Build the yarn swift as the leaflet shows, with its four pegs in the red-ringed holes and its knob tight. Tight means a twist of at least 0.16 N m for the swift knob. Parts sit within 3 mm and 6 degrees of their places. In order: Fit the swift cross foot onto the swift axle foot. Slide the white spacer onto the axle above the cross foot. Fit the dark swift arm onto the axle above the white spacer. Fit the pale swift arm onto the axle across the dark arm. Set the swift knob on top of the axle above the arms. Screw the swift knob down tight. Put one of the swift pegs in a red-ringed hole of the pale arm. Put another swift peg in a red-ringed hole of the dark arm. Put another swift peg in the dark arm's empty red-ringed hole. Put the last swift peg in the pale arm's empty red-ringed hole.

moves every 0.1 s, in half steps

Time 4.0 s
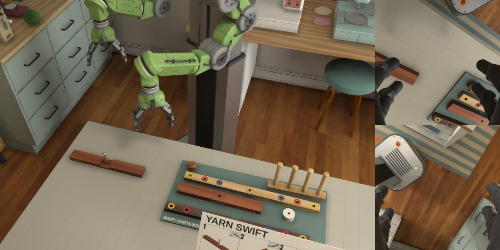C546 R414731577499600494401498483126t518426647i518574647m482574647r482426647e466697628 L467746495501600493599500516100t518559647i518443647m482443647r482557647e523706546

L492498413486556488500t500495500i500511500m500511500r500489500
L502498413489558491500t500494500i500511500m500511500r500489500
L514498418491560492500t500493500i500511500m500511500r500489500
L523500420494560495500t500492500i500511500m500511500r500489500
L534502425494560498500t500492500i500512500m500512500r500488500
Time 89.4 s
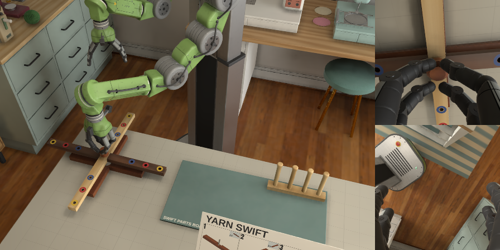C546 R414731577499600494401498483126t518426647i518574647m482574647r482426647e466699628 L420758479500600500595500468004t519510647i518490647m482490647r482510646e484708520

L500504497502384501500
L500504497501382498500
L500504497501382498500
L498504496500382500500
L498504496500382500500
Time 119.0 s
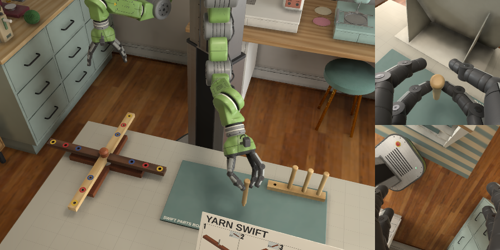C546 R414731577499600494401498483126t518426647i518574647m482574647r482426647e465699627 L540731416519562424403501476029t518522647i518478647m482487648r482513648e527720534

L367488475502526501500
L366488489500524503500
L366494505499524502500
L365496515499524502500
L367500525500522500500
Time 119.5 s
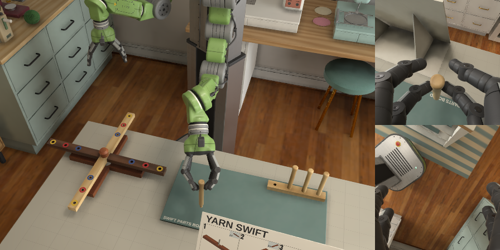C546 R414731577499600494401498483126t518426647i518574647m482574647r482426647e466699627 L505728415503562422400501497029t518522647i518478647m482487648r482513648e522718531

L366502529502520501500
L369506532502520501500
L370506534502520501500
L371508536500520500500
L370506534499520502500
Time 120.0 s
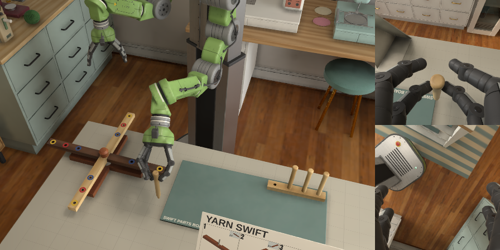C546 R414731577499600494401498483126t518426647i518574647m482574647r482426647e466699627 L471728424490562423401501514029t518522647i518478647m482487648r482513648e515718531

L369506532499520502500
L368508533502522501500
L368508530502522501500
L369508529502520501500
L368508527502520501500
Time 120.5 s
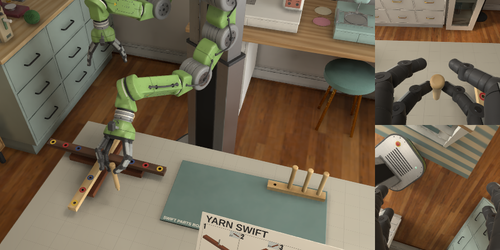C546 R414731577499600494401498483126t518426647i518574647m482574647r482426647e466699627 L436729432476562425405501531029t518522647i518478647m482487648r482513648e504715528

L369512526500520500500
L381518523500518500500
L398526519502516501500
L433534512502512501500
L466538503
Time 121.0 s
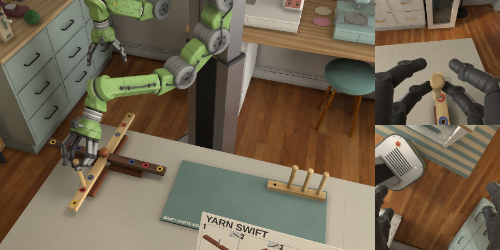C546 R414731577499600494401498483126t518426647i518574647m482574647r482426647e466699627 L408734439467562429410501544029t518522647i518478647m482487648r482513648e491711524

L491528498
hold
L501504496
hold
hold
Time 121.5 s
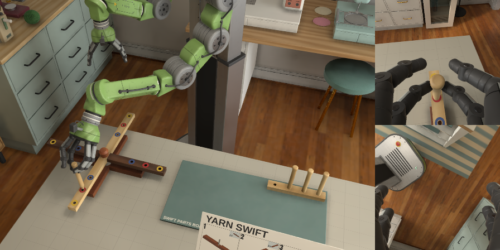C546 R415731577499600494401498483126t518426647i518574647m482574647r482426647e466699627 L407737439466562430410501544029t518522647i518478647m482487648r482513648e491711524

L498506493
L498510493500500503500
L499512494
L501514496
L501514496
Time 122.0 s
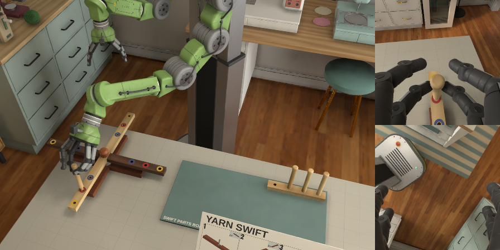C546 R414731577499600494401498483126t518426647i518574647m482574647r482426647e466699627 L407738438465562430410500544029t518522647i518478647m482487648r482513648e491712524

L500514497
hold
hold
hold
hold
L499510494501500498500
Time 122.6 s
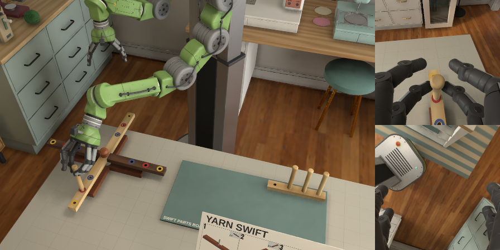C546 R414731577499600494401498483126t518426647i518574647m482574647r482426647e466699627 L407740439465562430410500545029t518522647i518478647m482487648r482513648e492712524

L501518496
L501520496
L503520497
hold
hold
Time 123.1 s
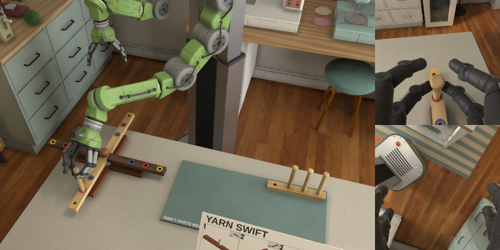C546 R414731577499600494401498483126t518426647i518574647m482574647r482426647e466699627 L407743438465562430410500544029t518522647i518478647m482487648r482513648e492713524

L498504496
hold
hold
hold
Lm500492500r500508500
Lm500493499r500507499
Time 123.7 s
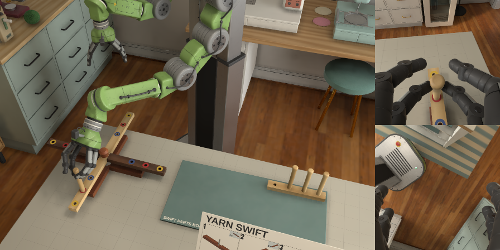C546 R414731577499600494401498483126t518426647i518574647m482574647r482426647e466699627 L407743438465562430410500544029t518522647i518478647m482487648r482513648e492713524

hold
Lm500492499r500508499
Lm500495500r500505500
Lm500497500r500503500
hold
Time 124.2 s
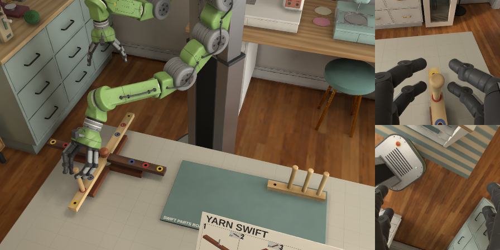C546 R414731577499600494401498483126t518426647i518574647m482574647r482426647e466699627 L407743438465562430410500544029t518522647i518478647m482477647r482523647e492713524

hold
hold
hold
L508486512
L519470527
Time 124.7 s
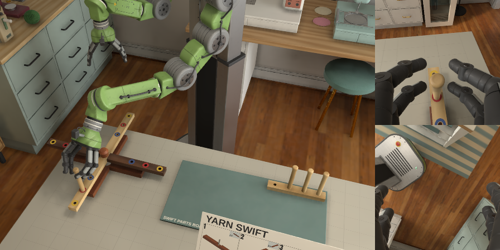C546 R414731577499600494401498483126t518426647i518574647m482574647r482426647e466699627 L408742439465562430410500545029t518522647i518478647m482477647r482523647e492713525

L532462530502500504500
L549466520503498505500
L577474499507494511500
L602480481513490516500
L619484467514486517500
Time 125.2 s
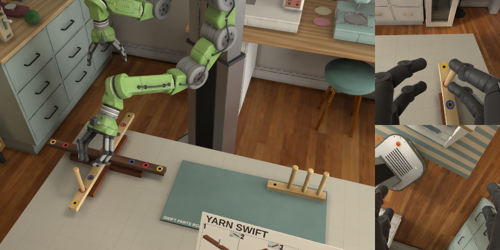C546 R414731577499600494401498483126t518426647i518574647m482574647r482426647e466699627 L423733443463563432409491541029t518522647i518478647m482477647r482523647e504717531

L626484462516484516500
L628486459515482513500
L627488457515480510500
L625490456515478507500
L627488455515478504500
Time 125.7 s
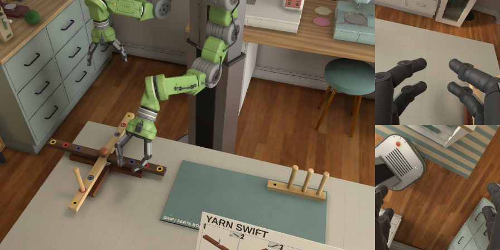C546 R415731577499600494401498483126t518426647i518574647m482574647r482426647e466699627 L456729434465567434406476525029t518522647i518478647m482477647r482523647e516718533

L628488456513476500500
L627490460511474499500
L629492464510472498500
L629492467510470498500
L630494473507470498500
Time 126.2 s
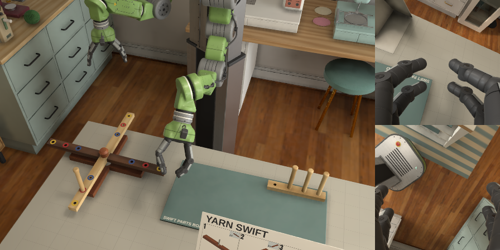C546 R415731577499600494401498483126t518426647i518574647m482574647r482426647e466699627 L489725426479573435404474501029t518522647i518478647m482477647r482523647e521716530

L633500478507470498500
L632506488505470497500
L633508497505470497500
L631514508505470497500
L631518518504468495500
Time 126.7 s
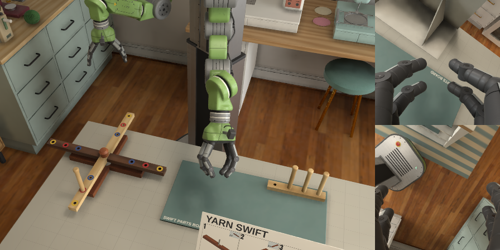C546 R415731577499600494401498483126t518426647i518574647m482574647r482426647e466699627 L520726424495576435406475478029t518522647i518478647m482477647r482523647e526715531

L626522530504468493500
L623524537503466490500
L618528546502464486500
L614530554500464482500
L606534560498464477500
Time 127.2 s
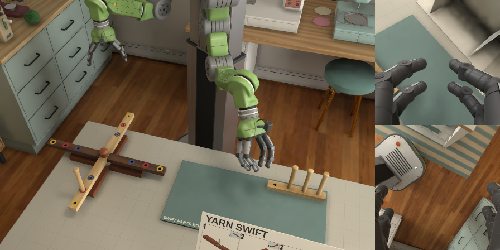C546 R415731577499600494401498483126t518426647i518574647m482574647r482426647e465699627 L556731436522576439416483449029t518522647i518478647m482477647r482523647e528718541

L601536563496462473500
L594540563496464471500
L586540553494468469500
L567540532495476475500
L545540512497484482500
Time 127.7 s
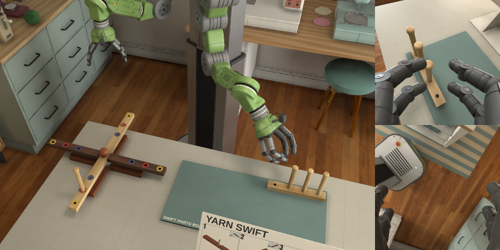C546 R414731577499600494401498483126t518426647i518574647m482574647r482426647e465699627 L579740451554565447431498428029t518522647i518478647m482477647r482523647e525721554

L524526499
hold
L501504496
hold
L499506494
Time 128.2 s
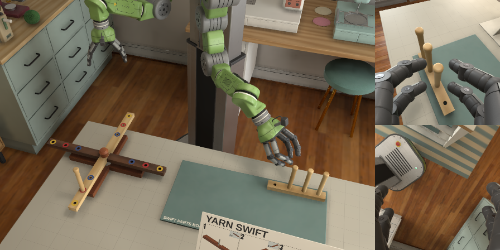C546 R414731577499600494401498483126t518426647i518574647m482574647r482426647e465699627 L583743452558563448433500425029t518522647i518478647m482477647r482523647e525722554

L510516485
L521530475
L524538471
L522536474
L518528479498500499500
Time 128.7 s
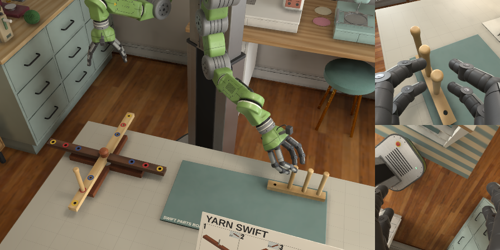C546 R415731577499600494401498483126t518426647i518574647m482574647r482426647e465699627 L586748448558563448433500425029t518522647i518478647m482477647r482523647e526723550

L514522486
L508514491
hold
hold
hold
Lm500508501r500492501
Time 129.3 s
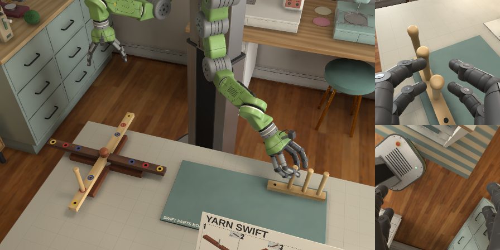C546 R414731577499600494401498483126t518426647i518574647m482574647r482426647e465699627 L589751445559562448433500425029t518522647i518478647m482477647r482523647e527723548

hold
Lm500509500r500491500
Lm500509499r500491499
hold
Lm500507499r500493499
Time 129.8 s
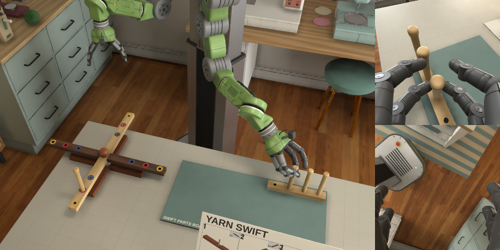C546 R414731577499600494401498483126t518426647i518574647m482574647r482426647e465699627 L589751446559562448433500425029t518522647i518478647m482486648r482514648e527723548

Lm500511497r500490497
Lm500514495r500487495
Lm500515494r500485494
Lm500515494
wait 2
L500480497
L497458495
L484448482
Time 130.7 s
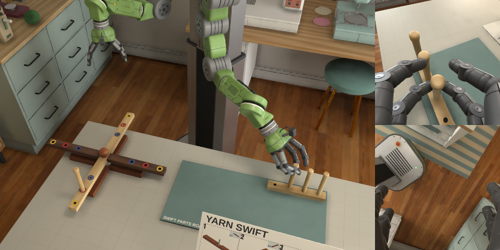C546 R415731577499600494401498483126t518426647i518574647m482574647r482426647e465699627 L589747445559562448433500425029t518522647i518478647m482487648r482513648e527723548

L467456465
L441462446500504500500
L417468434502508501500
L397472432502510501500
L388474438500512500500
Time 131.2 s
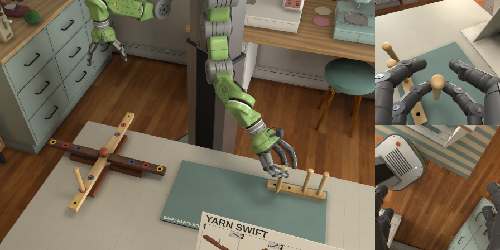C546 R415731577499600494401498483126t518426647i518574647m482574647r482426647e465699627 L572737433556562446430500428029t518522647i518478647m482487648r482513648e528721538

L382478448500514500500
L378480458500516500500
L374482470500518500500
L373484480499520502500
L371484489500522503500
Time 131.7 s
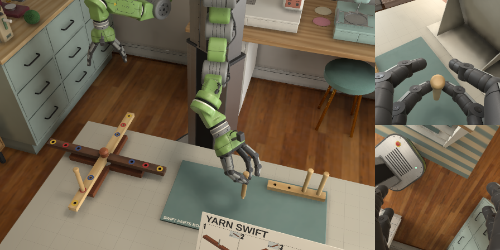C546 R414731577499600494401498483126t518426647i518574647m482574647r482426647e466699627 L540731423548562438421500439029t518522647i518478647m482487648r482513648e523718532

L372486497502522501500
L373488508502524501500
L372490516500526500500
L373490524500526500500
L375492531500528500500
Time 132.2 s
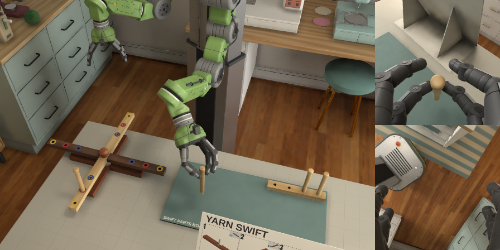C546 R414731577499600494401498483126t518426647i518574647m482574647r482426647e466699627 L510727425536562430411500454029t518522647i518478647m482487648r482513648e518717532

L377494538500530503500
L380496541502530501500
L380496543502532501500
L382500547502534501500
L382502550502536501500
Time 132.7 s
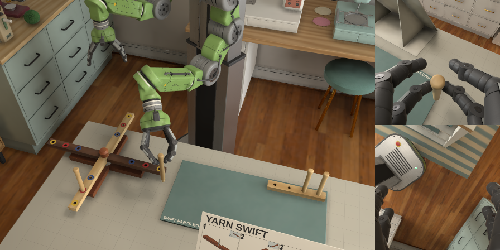C546 R414731577499600494401498483126t518426647i518574647m482574647r482426647e466699627 L475724438514562423402500482029t518522647i518478647m482487648r482513648e514717536

L383504553500536500500
L384504554500538500500
L387508554502538501500
L387508554502540501500
L385510553502542501500
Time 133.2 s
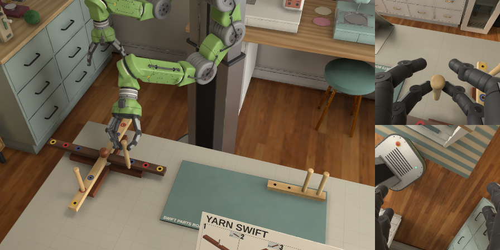C546 R414731577499600494401498483126t518426647i518574647m482574647r482426647e466699627 L444725452490562422401500514029t518522647i518478647m482487648r482513648e510717538

L387510554502544501500
L387510557500544503500
L389512558500544503500
L390512559502544501500
L390512559502546501500
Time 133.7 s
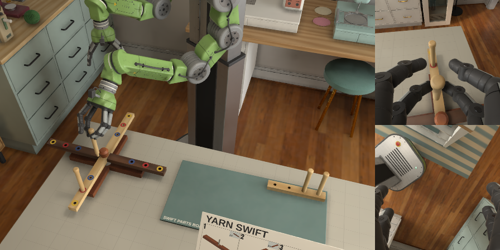C546 R414731577499600494401498483126t518426647i518574647m482574647r482426647e466699627 L418726466464562430411500546029t518522647i518478647m482487648r482513648e504716539

L392512561502546501500
L394516565502544501500
L398518566502542501500
L406524562500540503500
L422530552500534503500
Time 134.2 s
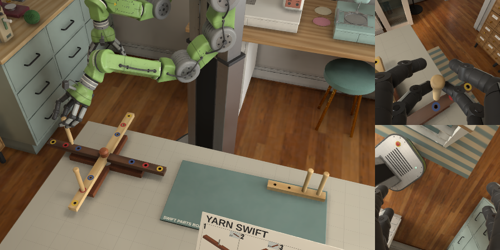C546 R414731577499600494401498483126t518426647i518574647m482574647r482426647e466699627 L387730486440562450436500577029t518522647i518478647m482487648r482513648e495714538

L449536533502522501500
L473538517500512500500
L492528504500506500500
hold
hold
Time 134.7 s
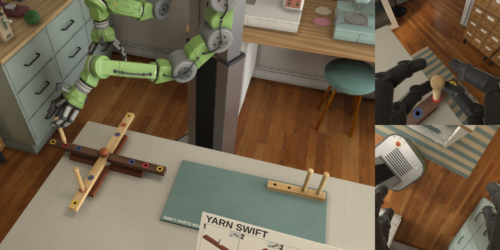C546 R414731577499600494401498483126t518426647i518574647m482574647r482426647e466699627 L380736491435562457445500583029t518522647i518478647m482487648r482513648e493715539

hold
hold
L498504496
hold
L497506495
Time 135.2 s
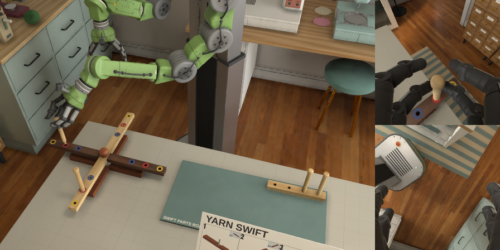C546 R414731577499600494401498483126t518426647i518574647m482574647r482426647e466699627 L380737491434562457445500583029t518522647i518478647m482487648r482513648e493715539

L497510495
L497514495
L498516496
L500516497
hold
